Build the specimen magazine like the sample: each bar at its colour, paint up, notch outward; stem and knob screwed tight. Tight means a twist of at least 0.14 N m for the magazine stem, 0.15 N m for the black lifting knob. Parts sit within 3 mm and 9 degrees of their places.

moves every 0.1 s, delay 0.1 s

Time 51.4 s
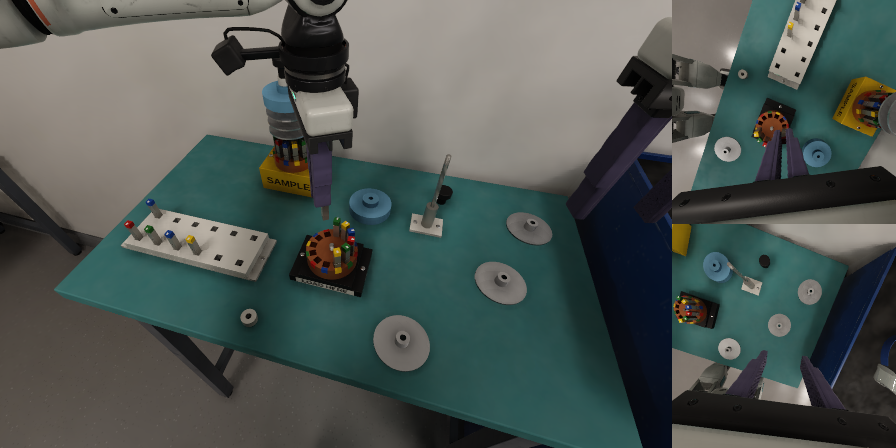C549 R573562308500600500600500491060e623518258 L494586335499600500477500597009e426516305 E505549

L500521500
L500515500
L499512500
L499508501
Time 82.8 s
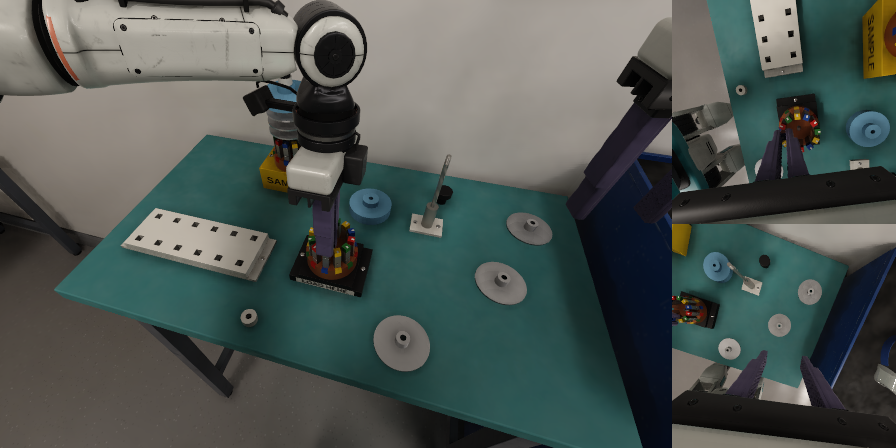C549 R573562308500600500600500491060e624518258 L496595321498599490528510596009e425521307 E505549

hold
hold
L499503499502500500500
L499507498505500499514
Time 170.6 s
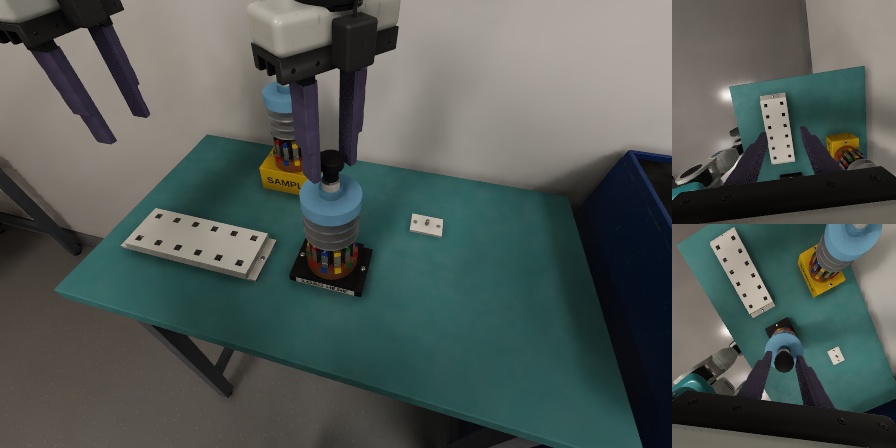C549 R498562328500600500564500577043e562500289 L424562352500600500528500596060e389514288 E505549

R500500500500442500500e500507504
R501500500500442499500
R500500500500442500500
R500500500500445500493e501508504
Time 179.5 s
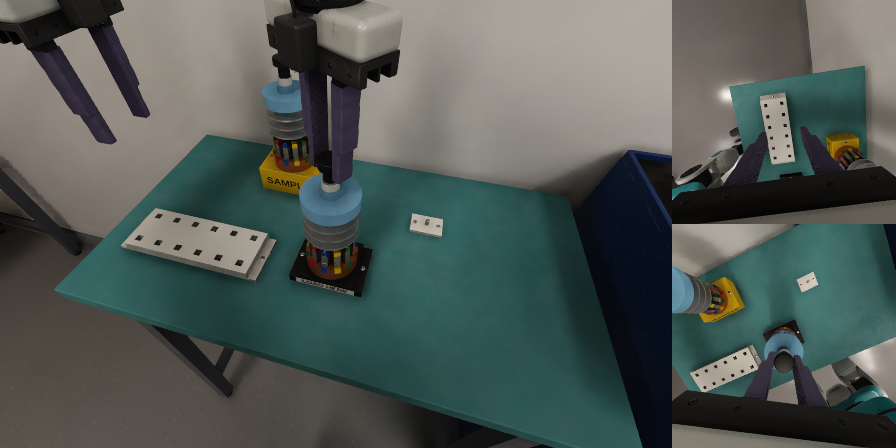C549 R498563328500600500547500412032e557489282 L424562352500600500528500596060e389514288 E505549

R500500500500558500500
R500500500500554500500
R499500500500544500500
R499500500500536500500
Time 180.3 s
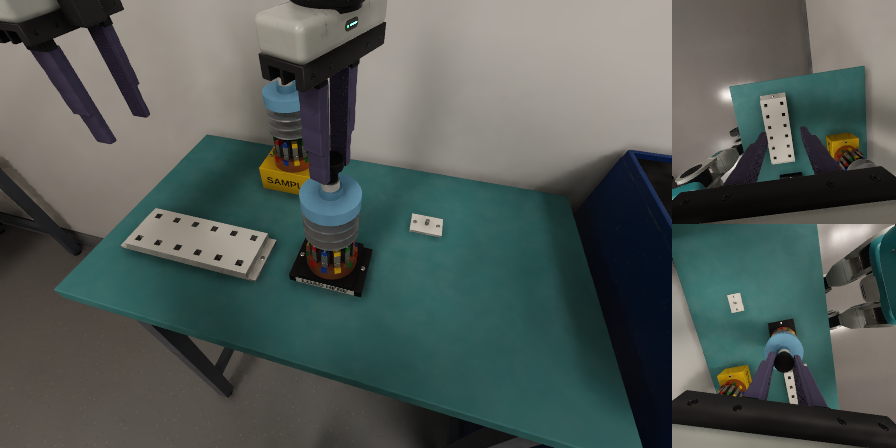C549 R498563328500600500440500420032e549481275 L424562352500600500528500596060e389514288 E505549

R500500500500500500500
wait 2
R499499500500499500514
R499499500500500500511
R499499500500500500500
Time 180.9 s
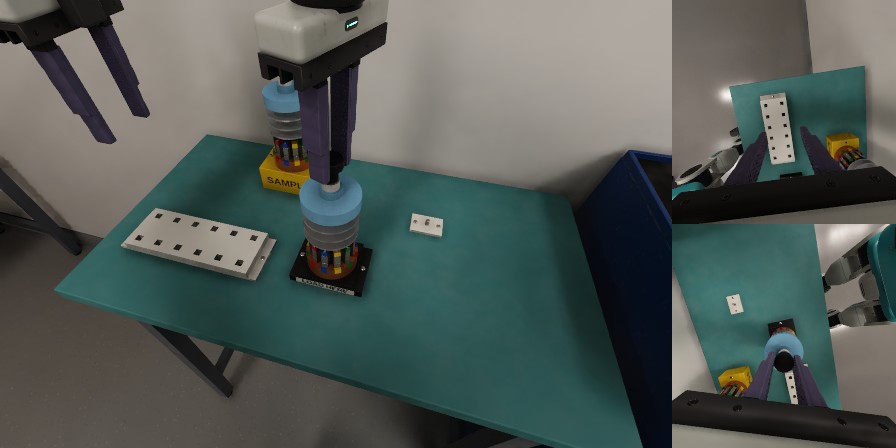C549 R498563327500600500440500420032e549481275 L424562352500600500528500596060e389514288 E505549

hold
hold
R501501500
R501501500500487500500e509505507
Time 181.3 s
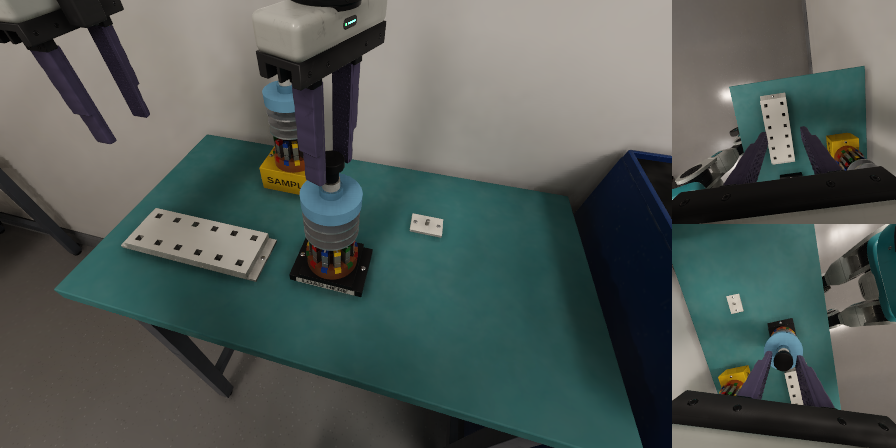C549 R497562327500600500440500420043e549481275 L424562352500600500528500596060e389514288 E505549

R500500500500463500500e519515517
R501500500500448500500
R501500501500443500500
R500500500500442500500e509512510
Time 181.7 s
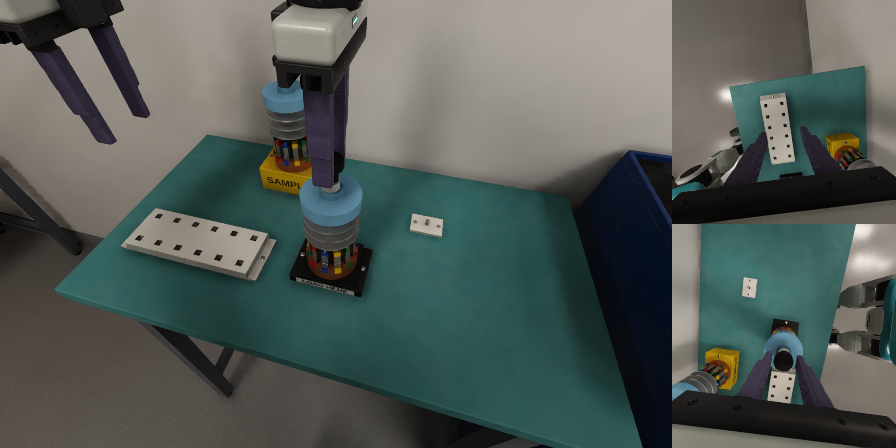C549 R497563327500600500494500400043e556488281 L424563352500600500528500596060e389514288 E505549

R500500500500442500500
R500500499500442500500
R500500500500442500500e505511508
R500501500500442500500
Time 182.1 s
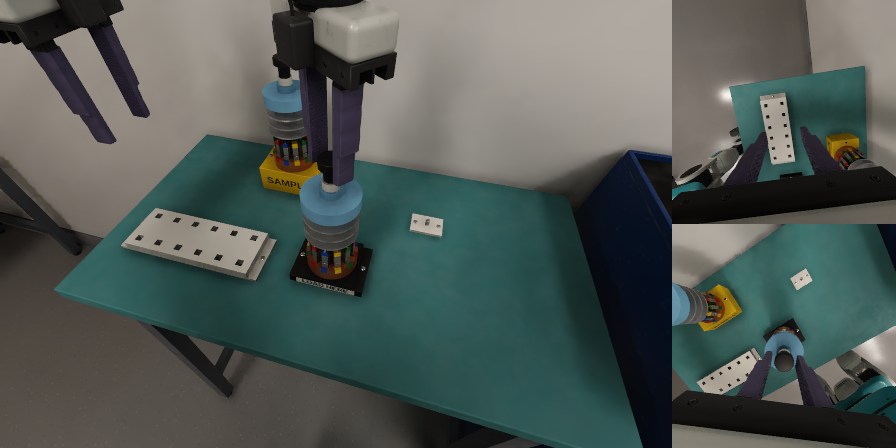C549 R497562327500600500573500432043e560493285 L424562352500600500528500596060e389514288 E505549

R500500500500442500500e503511508
R500500500500442499500
R500500500500442499500e502510506
R500501500500442500500
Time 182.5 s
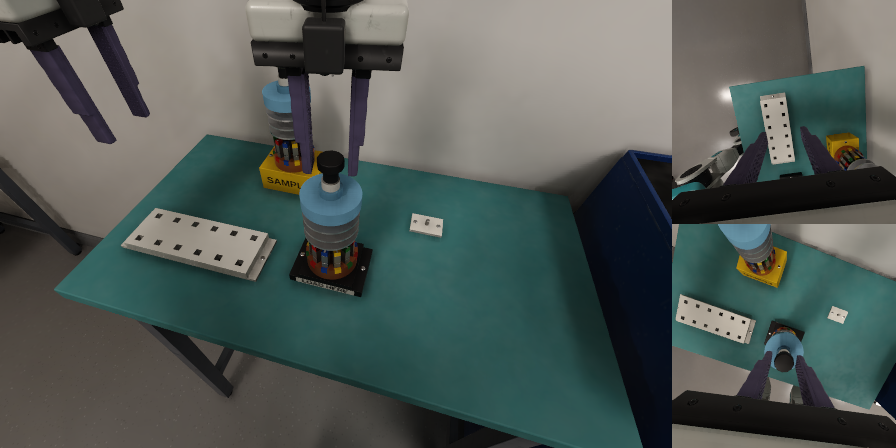C549 R497562327500600500599500513043e561498288 L424562352500600500528500596060e389514288 E505549

R500500500500442500500e502509505
R500500500500443500500e500506503
R500500500500443500500e500505503
R500500500500442500500
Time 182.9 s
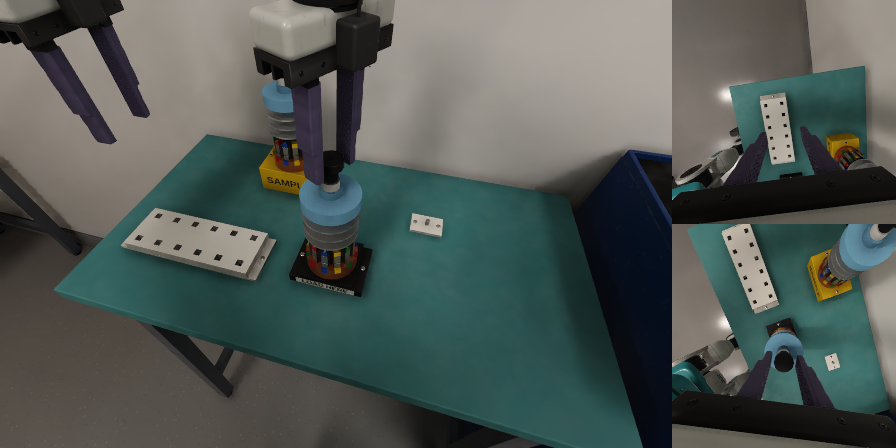C549 R498562328500600500554500584043e562501290 L424562352500600500528500596060e389514288 E505549

R500500500500442500500e501509504
R500501500500442500500
R500500500500442500500e500508504
R500500500500442500500
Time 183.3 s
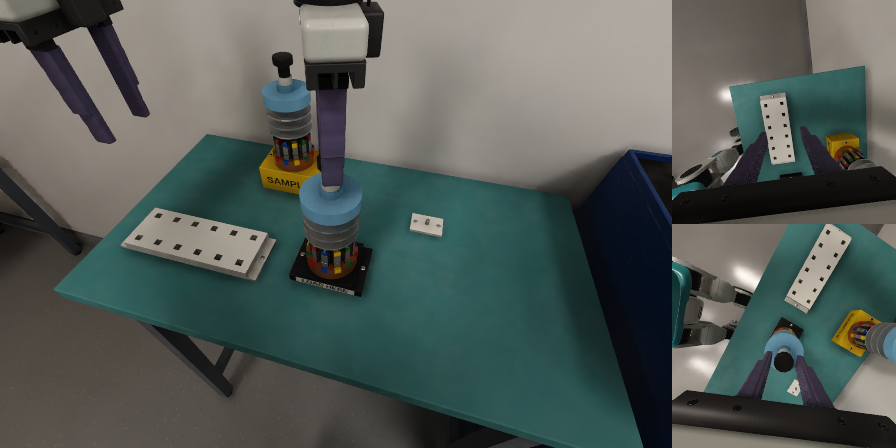C549 R498562327500600500469500595043e563505292 L424562352500600500528500596060e389514288 E505549

R500500500501442500500
R500501500501455500493e501505502
R500500500500478500500
hold
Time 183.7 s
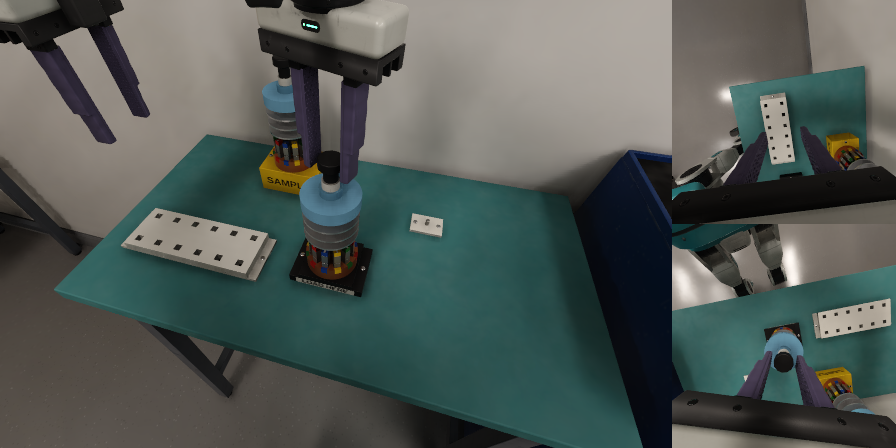C549 R498563327500600500414500551043e563508293 L424562352500600500528500596060e389514288 E505549

hold
R500500500500501500493
hold
R500500500500500500493
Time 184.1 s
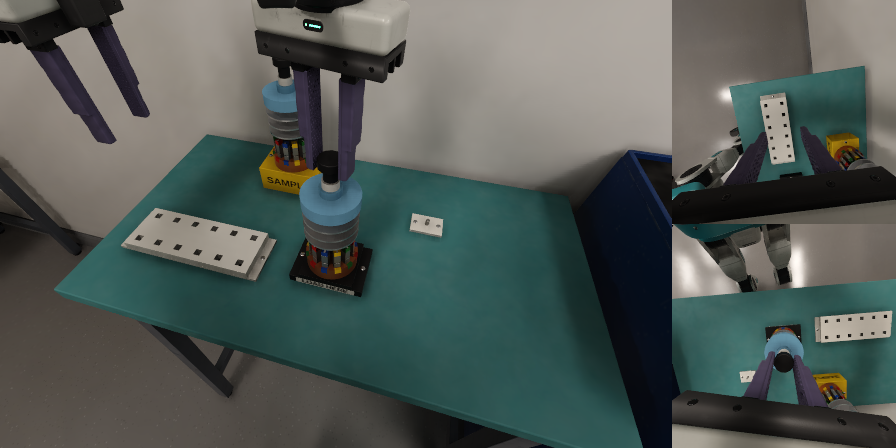C549 R497562327500600500413500550032e563508293 L424562352500600500528500596060e389514288 E505549

hold
R500500500500513500500
R500500500500536500500
R500500500500553500500e499491497
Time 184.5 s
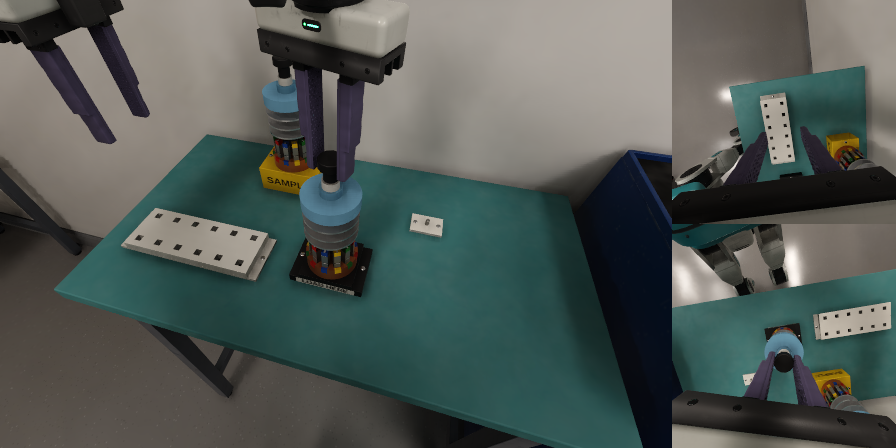C549 R498562327500600500428500570032e563507293 L424562352500600500528500596060e389514288 E505549

R500500500500558500500
R500500500500558500500e498490496
R500500500500558500500
R500500500500558499500e497490495
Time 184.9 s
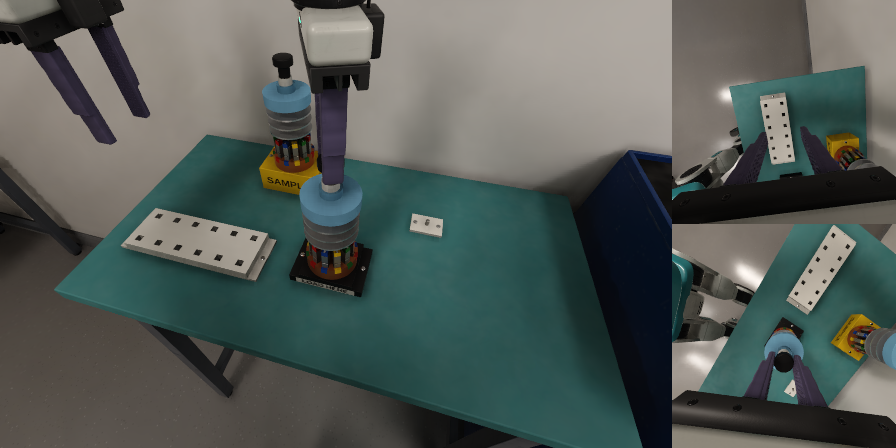C549 R498563328500600500508500600032e563503291 L424563352500600500528500596060e389514288 E505549

R500500500500558500500
R500500500500558500500e497489494
R500500500500558500500
R500500500500558500500e496489494
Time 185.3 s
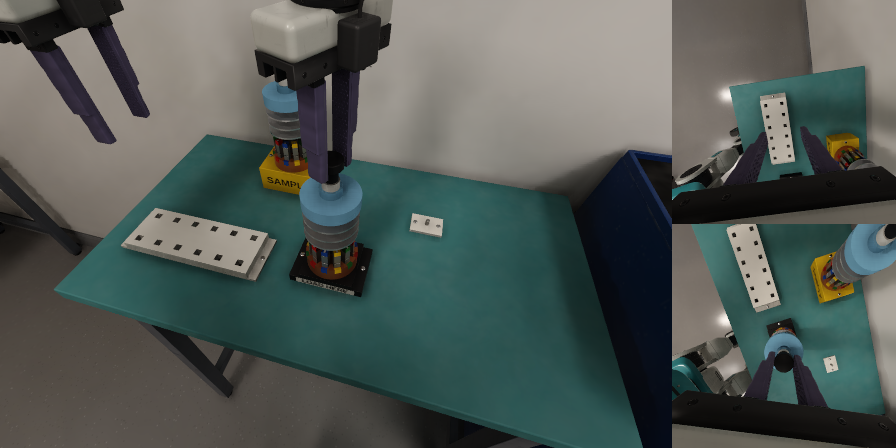C549 R498562328500600500582500558032e562498288 L424562352500600500528500596060e389514288 E505549

R500500500500558500500
R500500499500558500500e495488493
R500500499500558500500
R499500499500558500500e494488493
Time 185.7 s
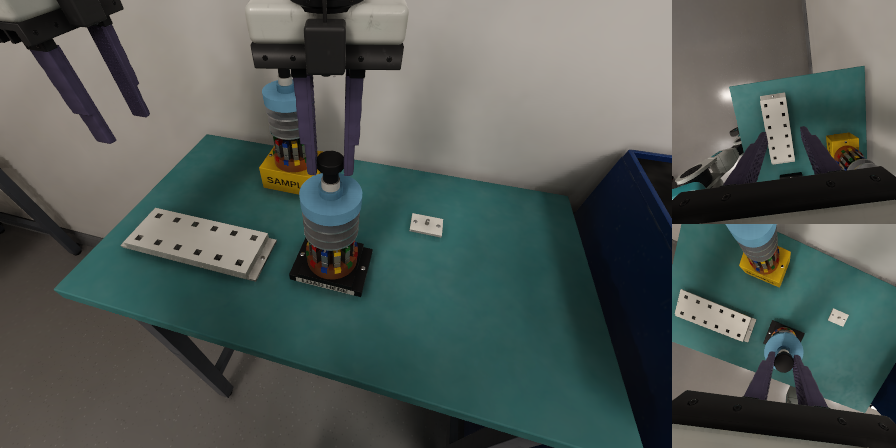C549 R498562328500600500597500474032e560493285 L424562352500600500528500596060e389514288 E505549

R499500500500558500500
R499500500500558500500e493488491
R499500500500558501500
R499500500500558500500e497495495
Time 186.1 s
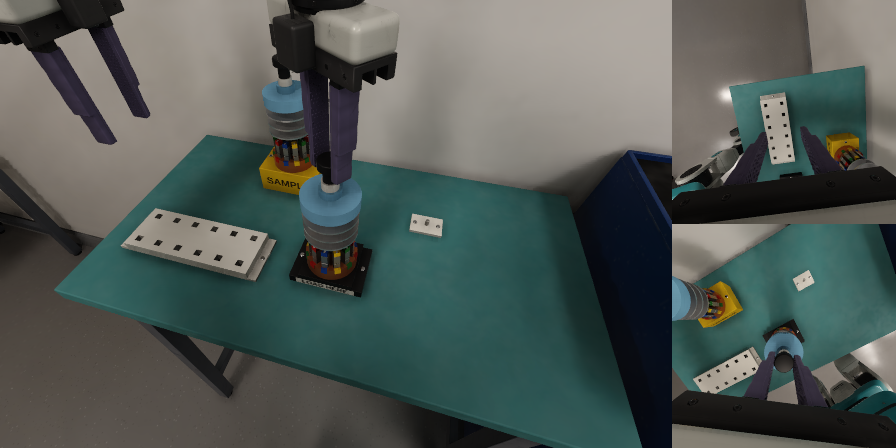C549 R498563328500600500541500409032e557489282 L424563352500600500528500596060e389514288 E505549

R499500500500558500500
R499500500500545500500
R499500500500522500500
hold
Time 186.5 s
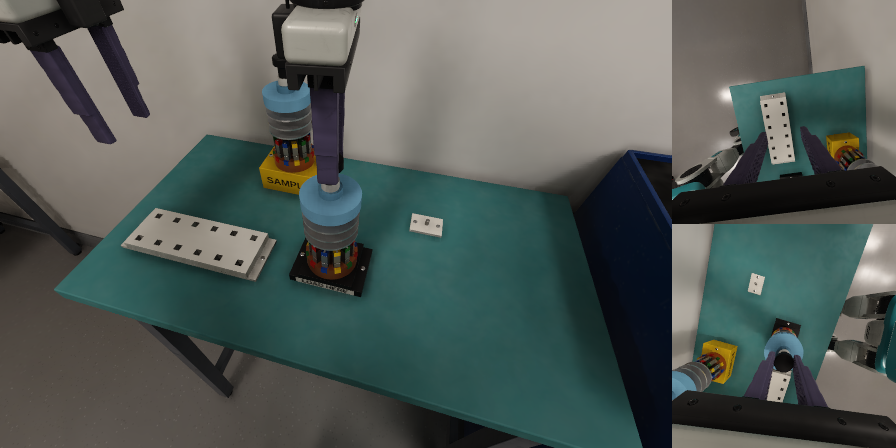C549 R498563328500600500481500402032e555487281 L424562352500600500528500596060e389514288 E505549

hold
R499500500500501500524
hold
hold
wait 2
